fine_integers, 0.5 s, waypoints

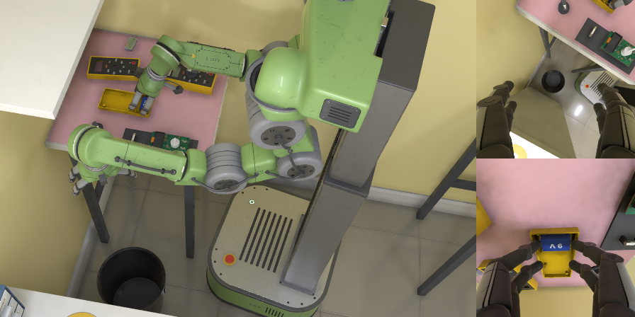R 519 -28 35, 37 6 -93, -16 99 0, 48, tips 18 -32 147, 18 32 147, -18 30 146, -18 -30 146. L 460 299 141, 15 -21 -97, -76 -65 3, 126, tips 18 74 147, 18 -74 147, -18 -74 147, -18 74 147. Base. Camera -10 858 1366, 12 -51 -85, -94 -33 7
51907,-2826,3454,-2272,27444,395,4834,1840,-3198,14689,1842,3236,14667,-1842,2971,14613,-1842,-2953,14612,45980,29947,14139,27216,-12447,3361,12610,1843,7400,14657,1842,-7406,14654,-1842,-7406,14654,-1842,7408,14654,0,0,0

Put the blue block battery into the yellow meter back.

51891,-2804,4484,-2391,27434,418,6255,1840,-3729,14699,1842,4130,14757,-1842,3005,14608,-1842,-2987,14607,46030,30008,14078,27223,-12448,3352,12610,1842,7400,14657,1842,-7407,14654,-1842,-7407,14654,-1842,7408,14654,46,-56,0
